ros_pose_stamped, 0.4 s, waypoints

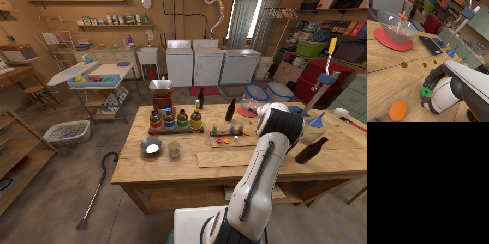R 669 -492 47, 0 0 -100, 44 -90 0, 28, tips 22 43 176, 34 92 177, 9 94 177, -14 57 91, -30 56 82. Base. Camera 26 150 748, 75 -4 -66, -5 -100 0
pose: {position: {x: 0.6693, y: -0.4922, z: 0.0471}, orientation: {x: 0.974, y: 0.225, z: 0.001, w: 0.002}}
gripper: {position: 0.0282}
thumb: {thumb_x: 0.0220, thumb_y: 0.0432, thumb_z: 0.1757}
index: {index_x: 0.0337, index_y: 0.0918, index_z: 0.1772}
middle: {middle_x: 0.0086, middle_y: 0.0935, middle_z: 0.1772}
ring: {ring_x: -0.0139, ring_y: 0.0571, ring_z: 0.0908}
little: {little_x: -0.0304, little_y: 0.0559, little_z: 0.0820}
base: {forward: 0.0000, left: 0.0000, turn_left: 0.000}

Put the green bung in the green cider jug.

pose: {position: {x: 0.6694, y: -0.4902, z: 0.0591}, orientation: {x: 0.974, y: 0.225, z: 0.001, w: 0.002}}
gripper: {position: 0.0132}
thumb: {thumb_x: 0.0233, thumb_y: 0.0670, thumb_z: 0.1684}
index: {index_x: 0.0316, index_y: 0.0789, index_z: 0.1743}
middle: {middle_x: 0.0085, middle_y: 0.0785, middle_z: 0.1723}
ring: {ring_x: -0.0138, ring_y: 0.0581, ring_z: 0.0844}
little: {little_x: -0.0291, little_y: 0.0577, little_z: 0.0765}
